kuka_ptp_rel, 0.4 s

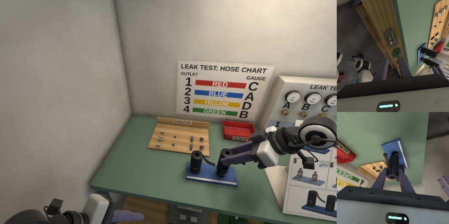R joints 112 87 -127 120 -91 38 -9, 462 -307 115, 48 39 -78, -63 78 0, 42. L joints 2 14 -21 130 41 -94 87, 354 26 47, 20 -60 -78, 68 -49 55, 35. Torso joints 386. Base. Camera 156 -21 553, 80 -19 -56, -23 -97 0

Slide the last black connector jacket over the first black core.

R: PTP_REL {A1 -0.97, A2 -0.42, A3 -0.44, A4 -0.30, A5 -0.64, A6 -1.34, A7 0.15}
R: GRIP(31.6)
